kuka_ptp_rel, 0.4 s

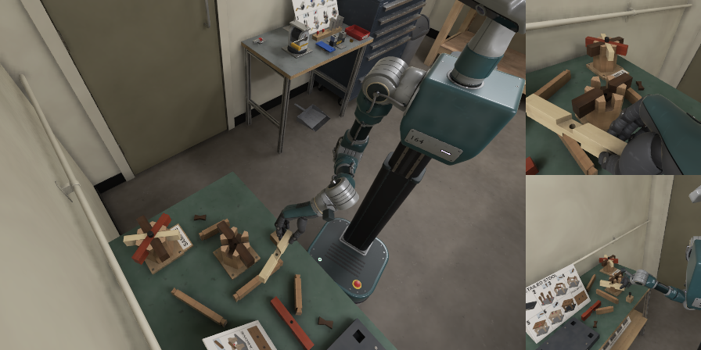R joints -8 6 -13 127 -35 -90 92, 446 -195 165, 49 10 -87, 24 -97 2, 14, tips 16 33 124, 20 63 125, 4 60 125, -12 58 122, -28 58 110. Torso joints 809. Camera 814 -43 978, -51 -35 -79, -59 80 3

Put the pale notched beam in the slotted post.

PTP_REL {A1 6.95, A2 -0.93, A3 -1.91, A4 -4.85, A5 -7.41, A6 -11.44, A7 9.99}
GRIP(0.0)
SET_thumb({thumb_x -1.5, thumb_y -0.1, thumb_z 0.0})
SET_ring({ring_x -0.4, ring_y -1.2, ring_z -0.7})
